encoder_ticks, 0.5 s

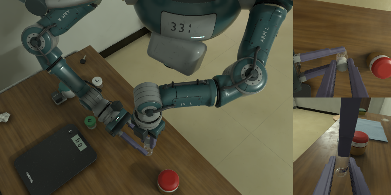R joints 40 57 -103 98 -125 -22 -9, 295 -84 54, 46 80 -39, 86 -50 0, 26. L joints 64 -10 -83 70 63 -91 46, 297 -80 100, 0 -1 -100, 53 85 -1, 21. Torso joints 562. Camera 606 -47 791, -56 -6 -83, -9 100 -2
2500,2699,879,3162,621,1794,1945,26,2781,1937,1099,2848,2763,1012,2574,21,562

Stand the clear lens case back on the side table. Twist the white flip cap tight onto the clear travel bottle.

2503,2700,877,3165,620,1794,1950,0,2821,1940,1039,2847,2819,1056,1907,1,562
